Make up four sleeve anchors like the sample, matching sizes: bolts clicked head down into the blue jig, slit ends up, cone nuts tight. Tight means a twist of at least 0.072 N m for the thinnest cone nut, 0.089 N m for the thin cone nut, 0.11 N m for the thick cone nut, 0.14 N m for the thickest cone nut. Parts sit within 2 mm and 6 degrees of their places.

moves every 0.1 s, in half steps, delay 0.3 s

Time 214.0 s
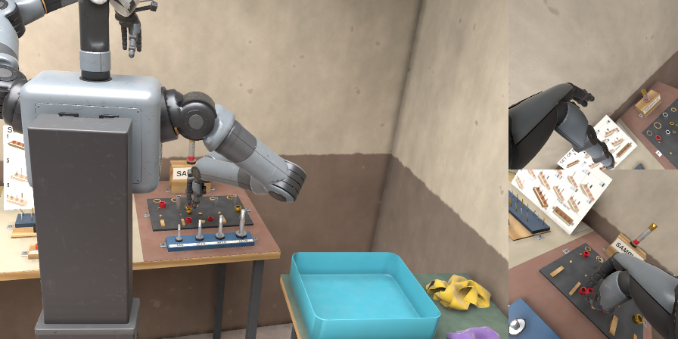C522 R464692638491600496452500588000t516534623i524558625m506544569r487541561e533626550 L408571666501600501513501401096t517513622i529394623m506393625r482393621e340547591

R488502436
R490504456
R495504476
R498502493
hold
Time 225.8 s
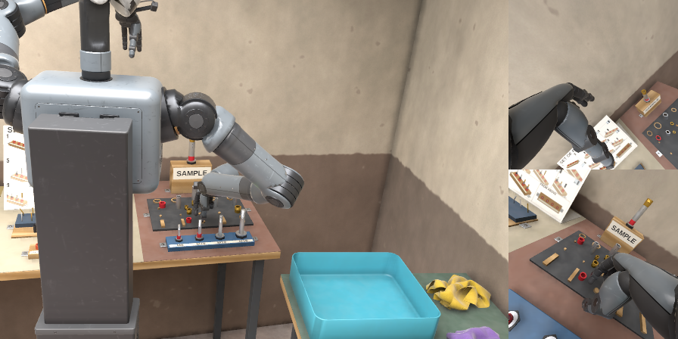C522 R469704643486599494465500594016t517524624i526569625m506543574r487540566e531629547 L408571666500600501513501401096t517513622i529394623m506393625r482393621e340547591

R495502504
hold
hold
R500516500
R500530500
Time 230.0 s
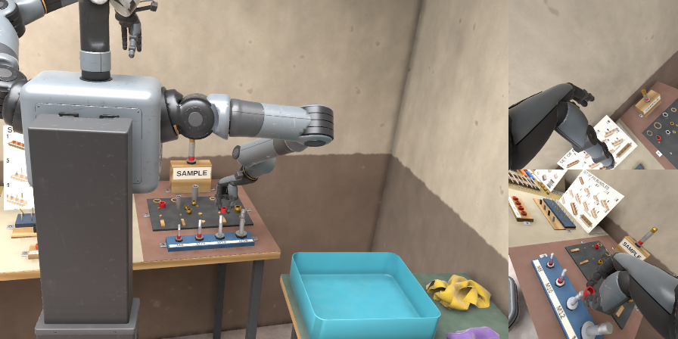C522 R492686625490599488428501569005t516530624i525559625m506544568r487541560e546587549 L408571666501600501513501401096t517513622i529394623m506393625r482393621e340547591

R500512500
R500514500
hold
hold
hold
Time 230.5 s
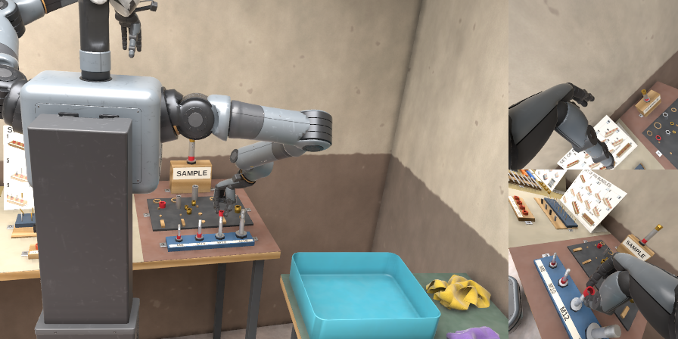C522 R491689624490599487428502569005t516530624i525559625m506544568r487541560e546591550 L408571666501600501513501401096t517513622i529394623m506393625r482393621e340547591

R500522500
R500544500
R500550500e493540502
R500548500e492536504
R498550499e490538503
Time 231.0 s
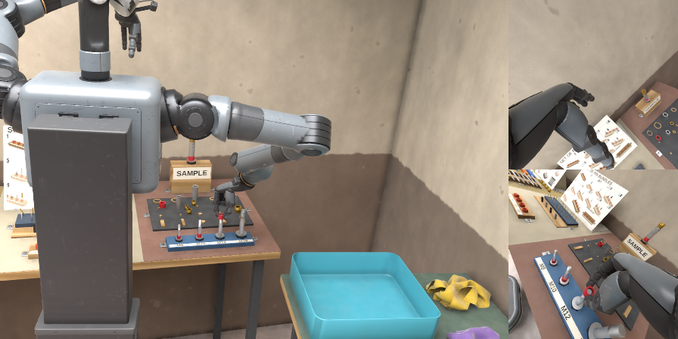C522 R490693624490599487428502569005t516530624i525559625m506544568r487541560e546593550 L408571666501600501513501401096t517513622i529394623m506393625r482393621e340547591

R498546499
R501530498
R500514500
hold
Rt503507499i500495499r500500501
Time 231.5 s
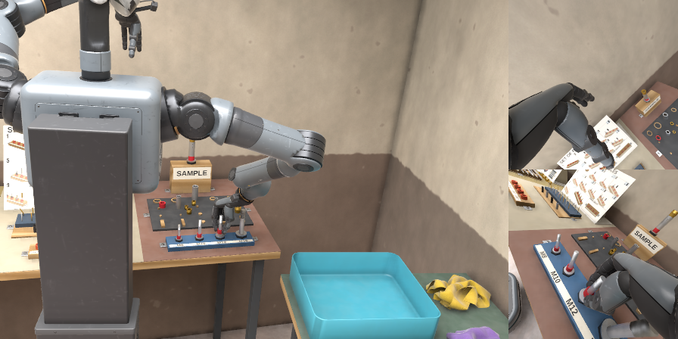C522 R490706624489599487428502569005t516530624i525559625m506544568r487541560e543604550 L408571666501600501513501401096t517513622i529394623m506393625r482393621e340547591

R501500498
hold
Rt501505499i499495499
R500502500t500501499i500498499
Rt499499500i500500499
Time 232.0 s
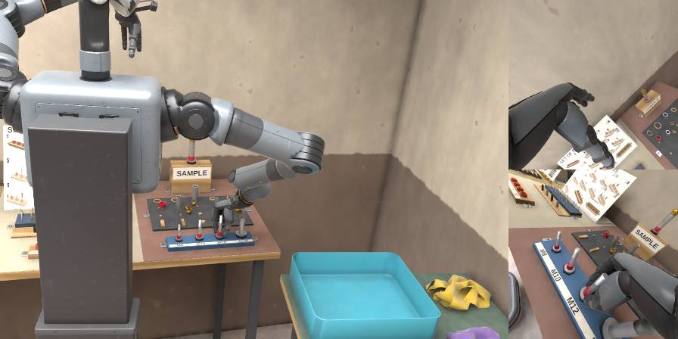C522 R491707624490599487428502569005t517530624i525560626m506544568r487541561e543606550 L408571666501600501513501401096t517513622i529394623m506393625r482393621e340547591

Rt500498500i500501500
R500500500t500498500i500502500
R500498500t500497500i500503500
R500494500t500495500i501506500m500500501
R499488504501502498500i501508500m500500504r500499503
R500478513503506500500i500505500m500499505r500499504
R505468534504508498500t500500499r500499504
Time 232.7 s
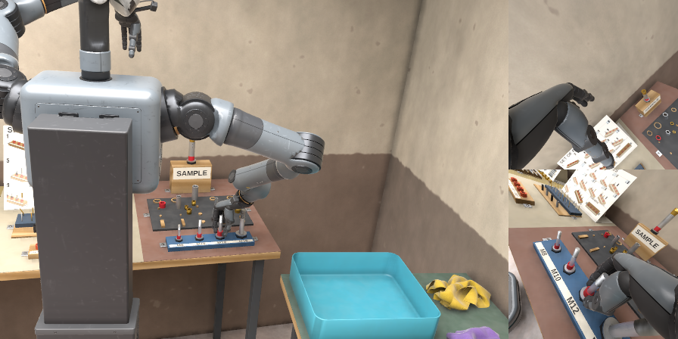C522 R491707624490599487428502569009t517527624i525562625m506544568r487541561e543606550 L408571666501600501513501401096t517513622i529394623m506393625r482393621e340547591

R508464556502510497500m500500503r500500503
R511466580502512497500
R511470593502512497500
R514476600502510497500
R514480600504510498500
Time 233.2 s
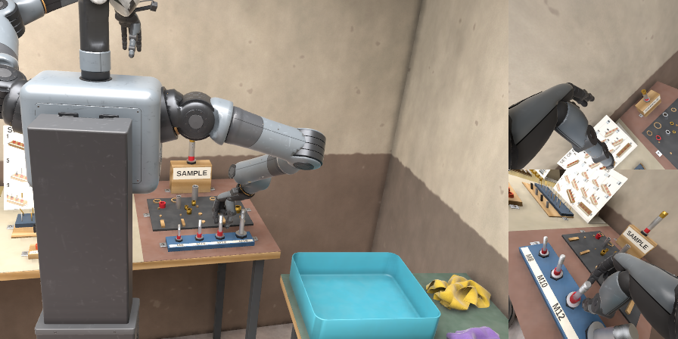C522 R492701632491599489432501573015t517524624i525568625m506543574r487540566e543604552 L408571666501600501513501401096t517513622i529394623m506393625r482393621e340547591

R515486598504510498500
R515490598502510497500
R514494600504512495500
R515498601505512496500
R513504597505510496500
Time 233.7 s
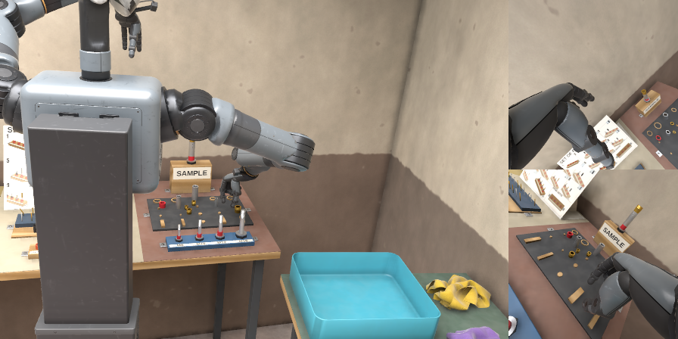C522 R495694658491599492440501580015t517524623i525568625m506544575r487541566e537611565 L408571666501600501513501401096t517513622i529394623m506393625r482393621e340547591

R512512588504510495500
R508520566504510495500
R506524542504508495500
R506518519502506497500
hold
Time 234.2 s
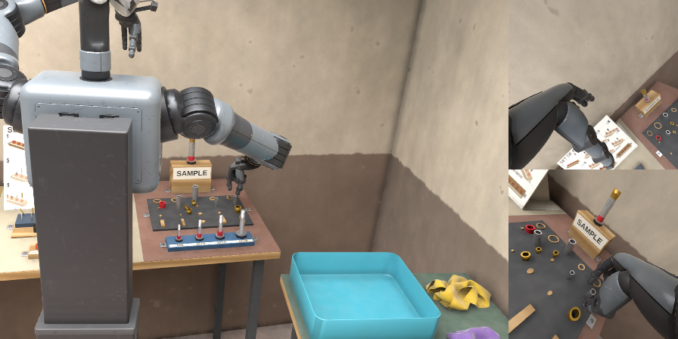C522 R499695685493600495448501586015t517524623i525568625m506544575r487541566e522618583 L408571666500600501513501401096t517513622i529394623m506393625r482393621e340547591

R503500500
hold
R500504500
R498520499
R498534499
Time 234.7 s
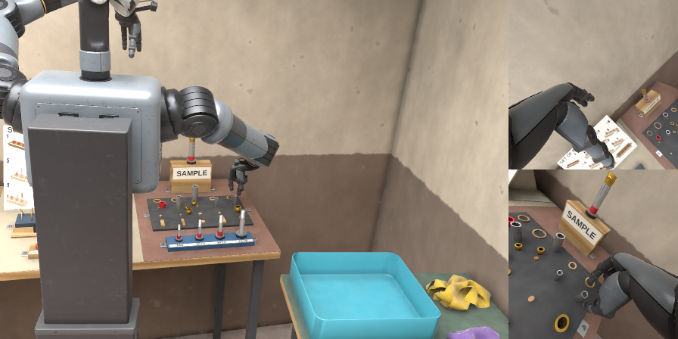C522 R500698691495600497452500588015t517524623i525568625m506544575r487541566e515619589 L408571666501600501513501401096t517513622i529394623m506393625r482393621e340547591

R500536500
R503526500
R501514498
hold
hold
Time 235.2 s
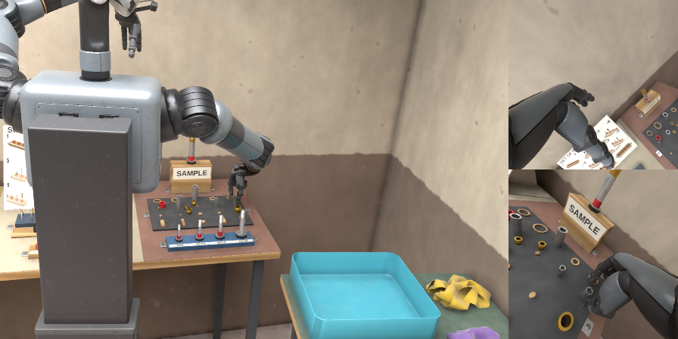C522 R500704691495600497452500588015t517524623i525568625m506544575r487541566e511622590 L408571666501600501513501401096t517513622i529394623m506393625r482393621e340547591

hold
Rt500502500i499495499
Rt500504500i499493499
hold
Rt500504500i500496500
Rt500503500i500496500
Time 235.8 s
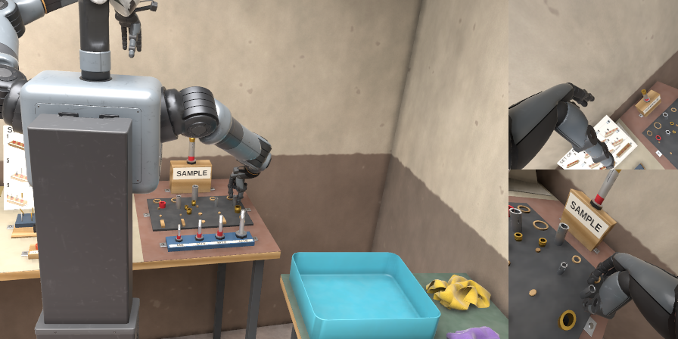C522 R500706690495600497452500588015t517524623i525568625m506544575r487541566e510622591 L408571666501600501513501401096t517513622i529394623m506393625r482393621e340547591

Rt500503500i500496500
Rt500504500i500496500
Rt500504500i500499500
Rt501502499i500497499
Rt501504499i500494498m500500497r500500497
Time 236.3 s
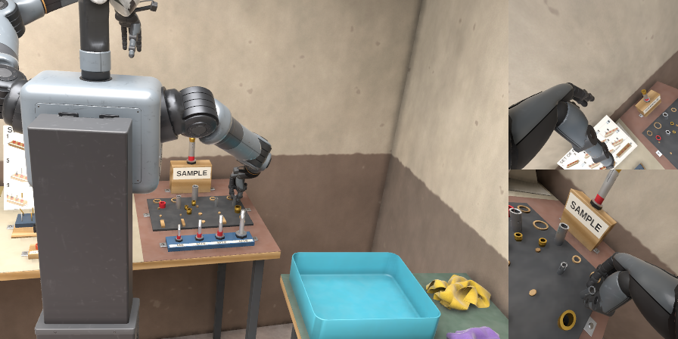C522 R500706690495600497452500588005t517530623i525559625m506544575r487541566e510622591 L408571666501600501513501401096t517513622i529394623m506393625r482393621e340547591

R500498500
R500486500t500505499i499493498m500500497r500500497
R500470500t500506499m500500497r500500497
R498446496i500495498m500500497r500500497e544478480
R497426488m500500497r500500497e559468471
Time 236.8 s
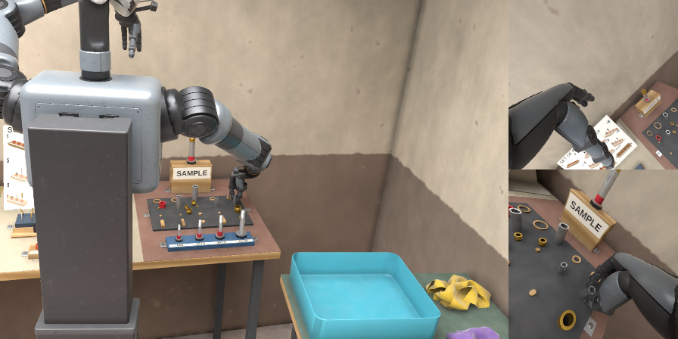C522 R500706690495600497452500588004t517531623i524558625m506544572r487541564e510622591 L408571666501600501513501401096t517513622i529394623m506393625r482393621e340547591

R492414474e567462460
R487412458t502505499m500500497r500501498e568458451
R479424437
R473438423
R468458412
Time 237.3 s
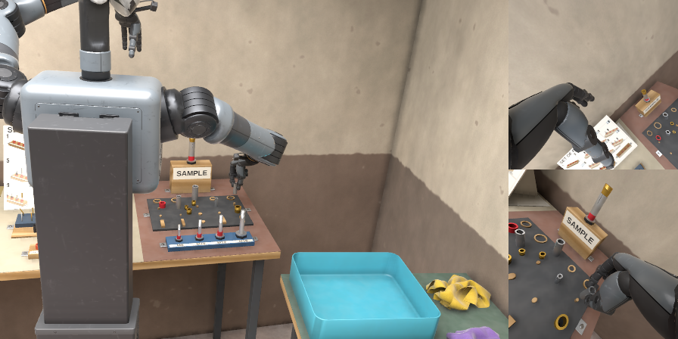C522 R499690688495600497452500588003t516531623i524558624m506544568r487541560e523616584 L408571666501600501513501401096t517513622i529394623m506393625r482393621e340547591

R466472405
R464486401
R465496399
R465506399
R466512401
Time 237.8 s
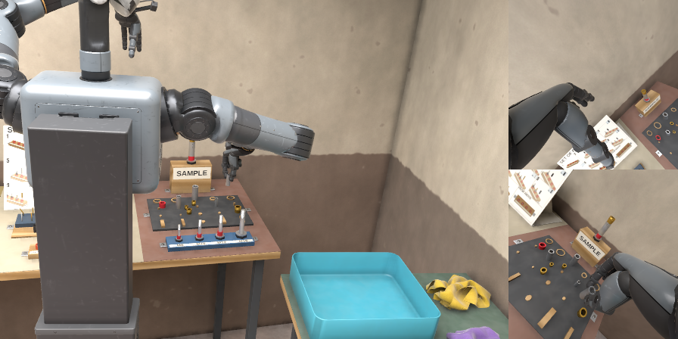C522 R492675666496600497452500588003t517531624i524558624m506544566r487542559e539604567 L408571666501600501513501401096t517513622i529394623m506393625r482393621e340547591

R465518402
R467524403
R469526410
R472524420
R478522439
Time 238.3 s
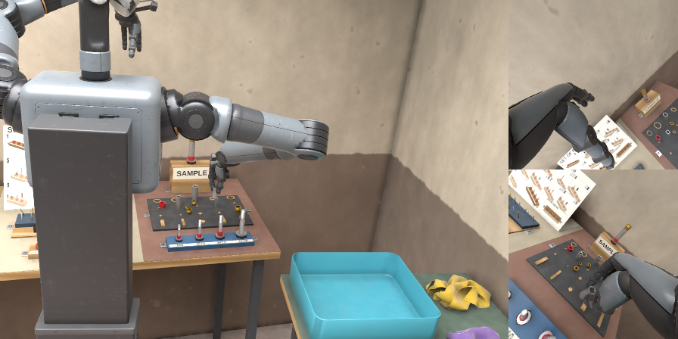C522 R483677639495600497452500588003t517531624i524558624m506544566r487542559e545597551 L408571666501600501513501401096t517513622i529394623m506393625r482393621e340547591

R485518459
R493510480
hold
hold
R500500500
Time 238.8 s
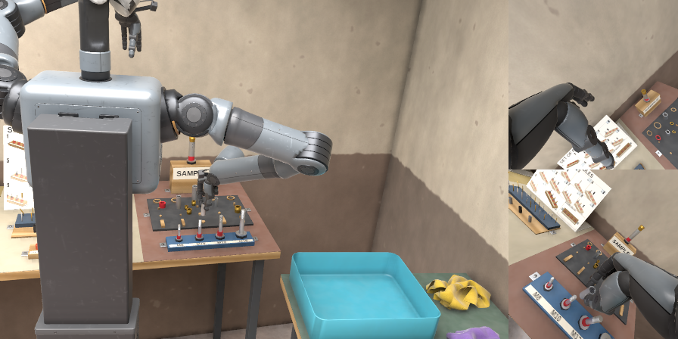C522 R476683620495600497452500588003t517531624i524558624m506544566r487542559e545602538 L408571666501600501513501401096t517513622i529394623m506393625r482393621e340547591

R498500499
R493506500495500496500
R488510499490500493500
R490510500492500494500
R494510501
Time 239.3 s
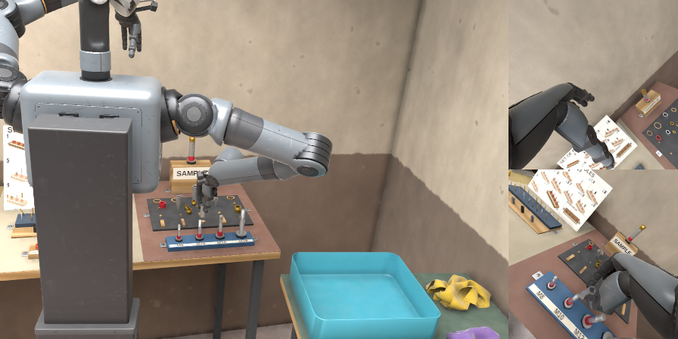C522 R476684619495600497452501588003t517531624i524558624m506544566r487542559e545602537 L408571666501600501513501401096t517513622i529394623m506393625r482393621e340547591

R500512500
R501514498
hold
hold
R500500500
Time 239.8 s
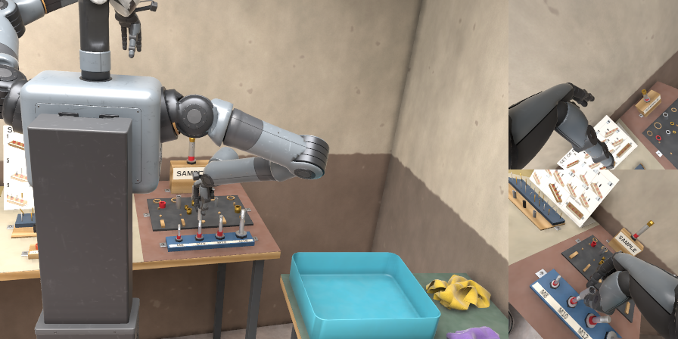C522 R474687619499600491452507588003t517531624i524558624m506544566r487542559e544605541 L408572666501600501513501401096t517513622i529394623m506393625r482393621e340547591

hold
R500504500
R500520500
R500538500
R500546500
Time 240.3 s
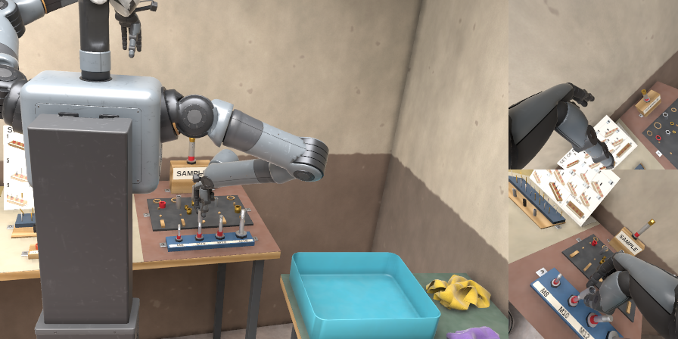C522 R474688619499600492452507588003t517531624i524558624m506544566r487542559e544606540 L408571666501600501513501401096t517513622i529394623m506393625r482393621e340547591

R500544500
R500530500
R500514500
hold
hold
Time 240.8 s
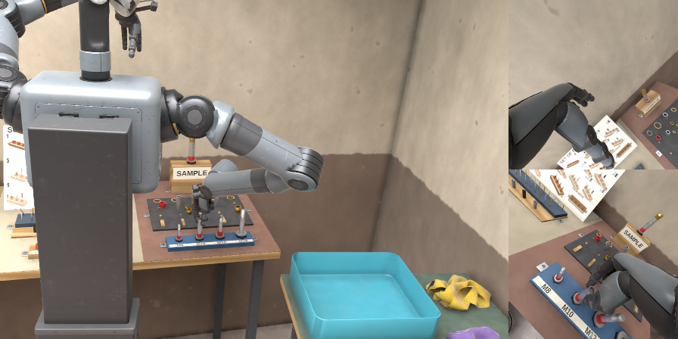C522 R474697619499600491452507587003t517531624i524558624m506544566r487542559e541613540 L408571666501600501513501401096t517513622i529394623m506393625r482393621e340547591

Rt501504499i500497500
Rm500500501r500500501
Rt501503499i500497499
Rt500501500i500499499
R500502500t500499500i500500499m500500499r500500499
Rt500499500i500501500m500500499r500500499
R498500499t500498500i500502500
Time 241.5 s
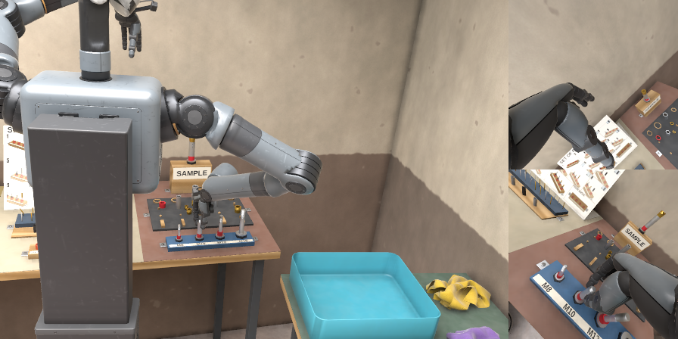C522 R474699619499600492452507588004t517531623i524558625m506544567r487542560e541615539 L408571666501600501513501401096t517513622i529394623m506393625r482393621e340547591

R498498499t500498500i500503500
R502496501t500495500i500507500m500500501r500500501
R508494506t501495500i501508500m500500505r500499504
R515490516502500501500t500496500m500500506r500499505
R518484536t500498500m500500506r500499505
R516480556502500501500m500500504r500500504
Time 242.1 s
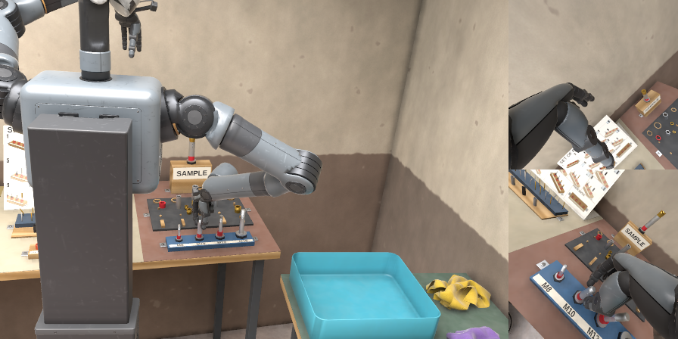C522 R474699619499600492452507588011t516527624i525564625m506544567r487541559e541615539 L408571666501600501513501401096t517513622i529394623m506393625r482393621e340547591

R497482575503500502500
R479486586m500500502
R464492585502500501500m500500501r500500501
R455496584
R451498580502500501500
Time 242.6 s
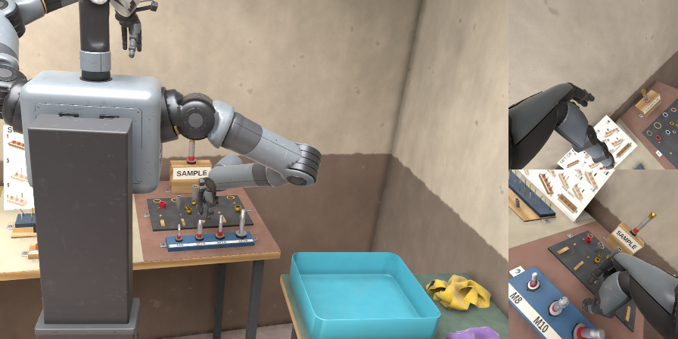C522 R476695633497600494452504588016t517524624i525568625m506544574r487541566e541613547 L408571666500600501513501401096t517513622i529394623m506393625r482393621e340547591

R449500579503500502500
R446504577503500502500
R443504574503500502500
R443506570
R448508564
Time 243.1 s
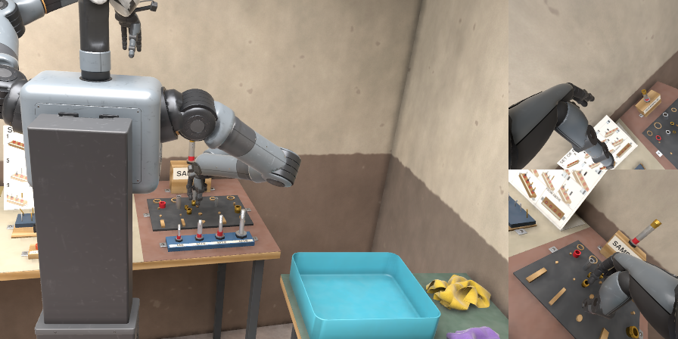C522 R464694656496600494452503588016t517524624i525568625m506544575r487540567e530623565 L408571666500600501513501401096t517513622i529394623m506393625r482393621e340547591

R458506551503500502500
R468506536e466504529
R484504518e483500517
hold
R501500498
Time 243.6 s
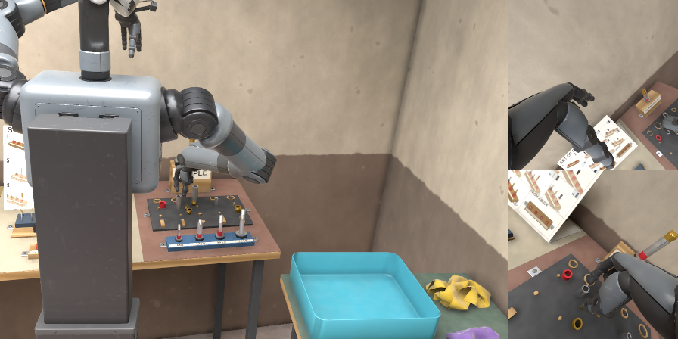C522 R450696673494600496452501587016t517524624i525568625m506544575r487540567e515629580 L408572666501600501513501401096t517513622i529394623m506393625r482393621e340547591

hold
R500502500
R500518500
R501536498
R501536498
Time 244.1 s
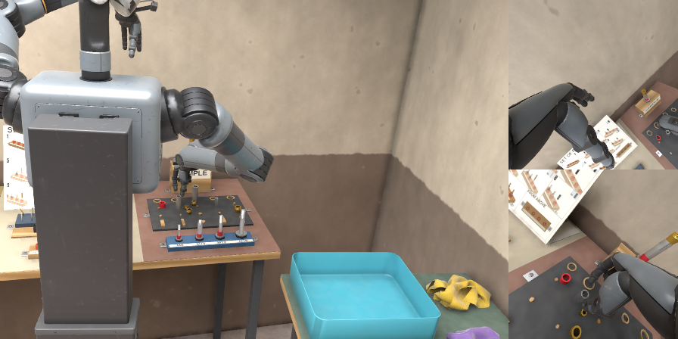C522 R449697675494600496452500588016t517524624i525568625m506544575r487540567e512629583 L408571666501600501513501401096t517513622i529394623m506393625r482393621e340547591

R500526500
R500514500
hold
hold
hold
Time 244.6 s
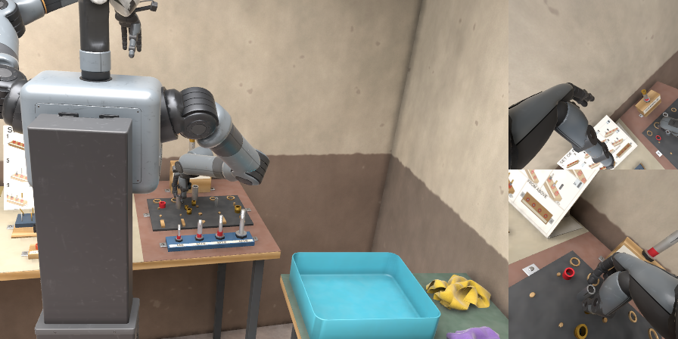C522 R449704675494600496452500588016t517524624i525568625m506544575r487540567e510631583 L408571666501600501513501401096t517513622i529394623m506393625r482393621e340547591

Rt500506500i500496500
hold
Ri500496500
Rt500505500i500496500
Rt500504500i500496500
Rt500505500i500496500
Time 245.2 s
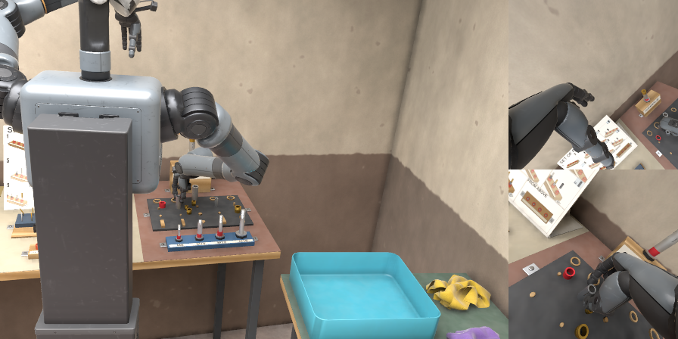C522 R449704675494600496452500588009t517528624i525565625m506544575r487540567e510631582 L408571666501600501513501401096t517513622i529394623m506393625r482393621e340547591

Rt500502500i500499500
Rt501505498i500496498m500500498r500500499
Rt501506498i499494498m500500497r500500497
Rt501508498i499492498
R500492500m500500497r500500497
R500478500m500500497r500500497
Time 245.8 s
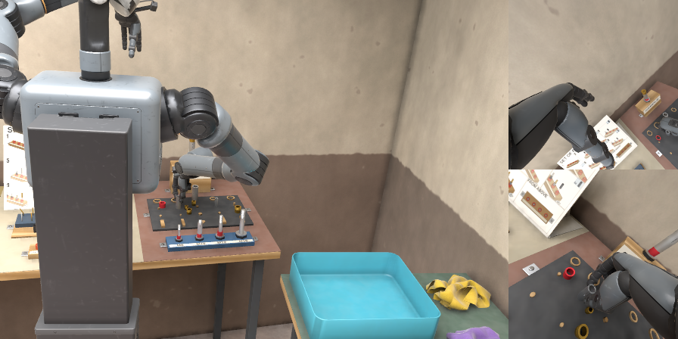C522 R449704675494600496452500588005t516532624i525562625m506544574r487540567e510631582 L408571666501600501513501401096t517513622i529394623m506393625r482393621e340547591

R502456497m500500497r500500497
R506432495m500500497r500500497
R512414487
R523406472m500500497r500501498
R538412456
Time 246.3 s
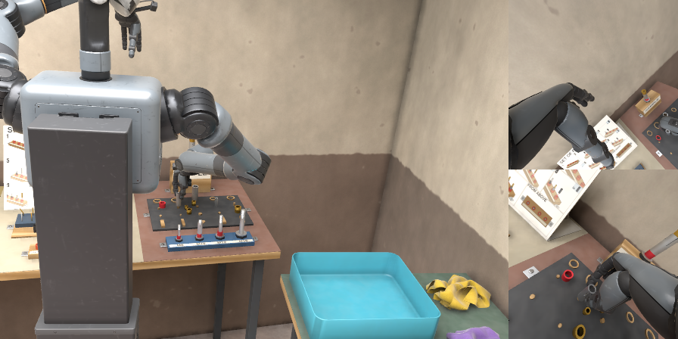C522 R449699675494600496452500588004t516533624i525562625m506544569r487541562e512630582 L408571666501600501513501401096t517513622i529394623m506393625r482393621e340547591

R553426442
R561444431e574442443
R570464422
R572482419
R573496417
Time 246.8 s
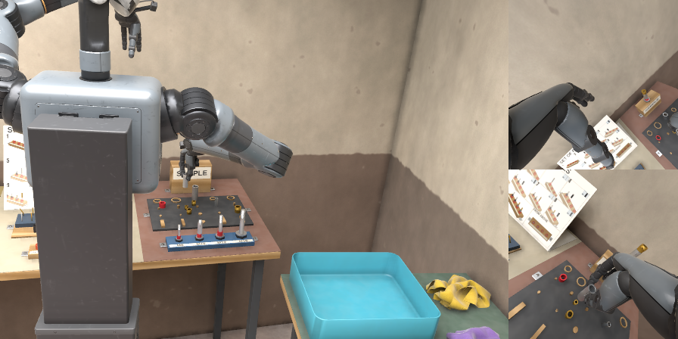C522 R457677666494600497452500588004t516533624i525562625m506544566r487541559e527620575 L408571666501600501513501401096t517513622i529394623m506393625r482393621e340547591

R575506416
R575514416
R569520419
R562522426
R550522440
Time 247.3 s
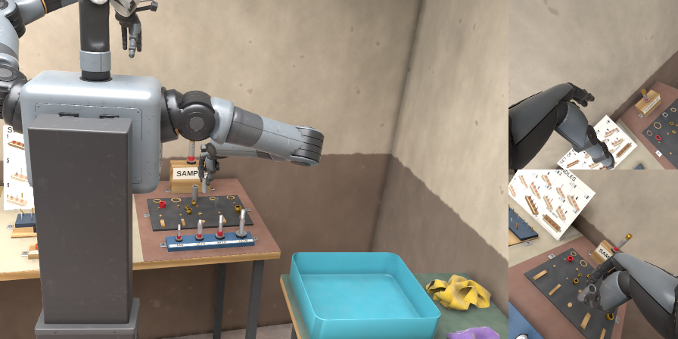C522 R474672646494600497452499588004t516533624i525562625m506544566r487542559e544601554 L408571666501600501513501401096t517513622i529394623m506393625r482393621e340547591

R538520456
R525514473
R510506490
R501502498
hold
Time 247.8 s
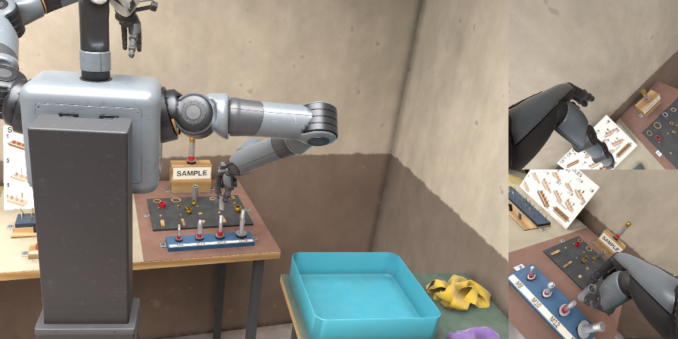C522 R491677626493600497452500588004t516533624i525562625m506544566r487542559e547583542 L408571666501600501513501401096t517513622i529394623m506393625r482393621e340547591

hold
R495504496500500503500
R489510494
R491512496
R495512496
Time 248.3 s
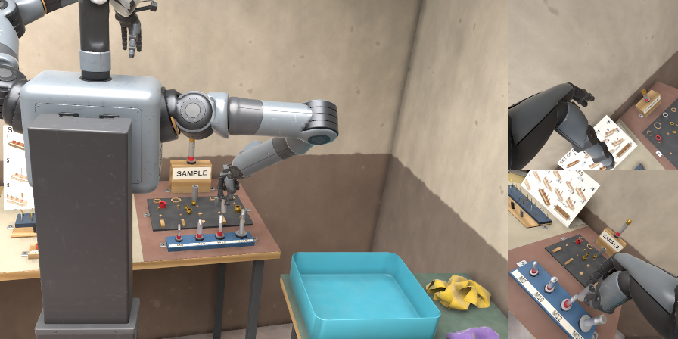C522 R493678625494600496452500588004t516533624i525562625m506544566r487542559e547582541 L408571666501600501513501401096t517513622i529394623m506393625r482393621e340547591

R500512500
R500514500t503507498m500501499r500501499
hold
R498502499
hold
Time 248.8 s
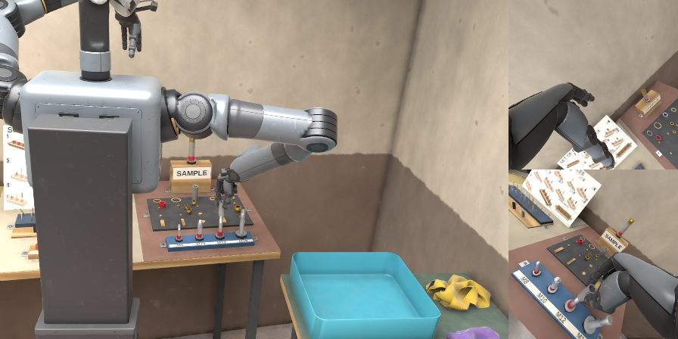C522 R491682624492600497452499588004t516533624i525562625m506544566r487542559e547587540 L408571666501600501513501401096t517513622i529394623m506393625r482393621e340547591

hold
R503524500
R502548501
R500558500
R498554499502500501500
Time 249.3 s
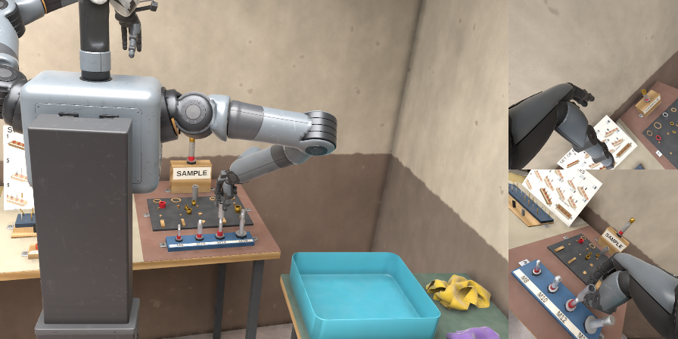C522 R491683624492600497452499588004t517532624i525562625m506545565r487542558e547589539 L408571666501600501513501401096t517513622i529394623m506393625r482393621e340547591

R498536499
R500516500
Rt500507499
hold
hold
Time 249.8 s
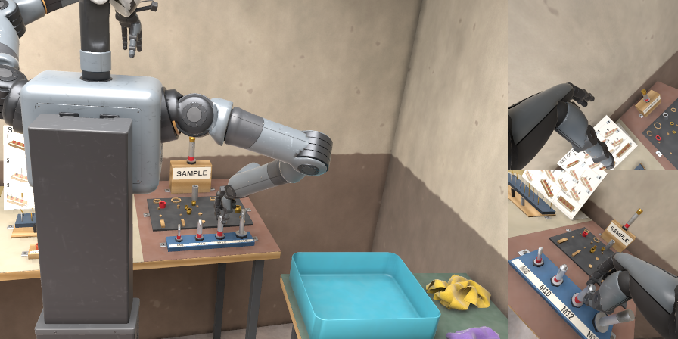C522 R491696624492600497452499588004t517532624i525562625m506545565r487542558e545602538 L408571666501600501513501401096t517513622i529394623m506393625r482393621e340547591

hold
R500502500t501505498i499495498
Rt501502499i500498499
Rt500499500i500501500
Rt500499500i500501500
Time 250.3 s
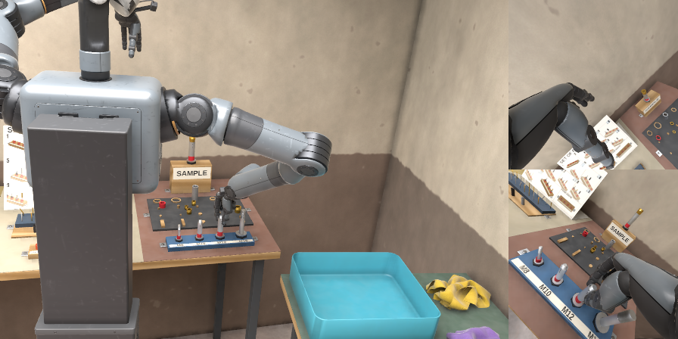C522 R491696624492600497452498588004t516532624i525561625m506545565r487542558e545602538 L408571666501600501513501401096t517513622i529394623m506393625r482393621e340547591

R500498500t500498500i500502500
R502496501t500497500i500503500
R510494507499496502500t500493500i500506500m500500502r500499501
R515490516497490500500t501490500i501509500m500499505r500499504
R519482539497484500500t501493500i501506500m500500506r500498506
R515476561498482503500t500496500m500500506r500499506e497446582
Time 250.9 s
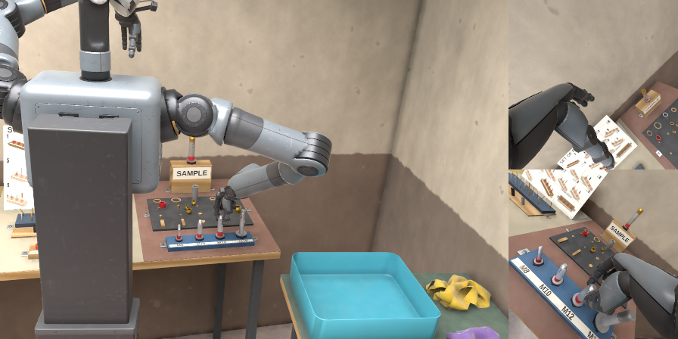C522 R491696624492600497452499588008t516530624i525564625m506545565r487542558e545602538 L408571666501600501513501401096t517513622i529394623m506393625r482393621e340547591

R489482579498484503500m500500505r500499505
R449494582496482502500
R424504576496480502500
R414508569497482500500m500500501
R411514563497482500500
